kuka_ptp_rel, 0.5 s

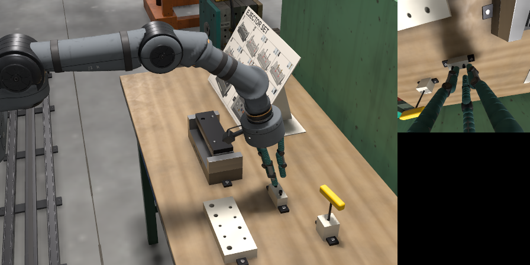R joints 2 0 82 45 -11 44 -44, 787 -26 72, 25 0 -97, -48 87 -13, 24. Torso joints 938. Base. Camera 335 -1057 966, 19 80 -56, 97 -25 -2

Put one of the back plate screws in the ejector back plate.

PTP_REL {A1 -0.07, A2 -0.04, A3 -0.05, A4 0.11, A5 0.00, A6 -0.07, A7 0.14}
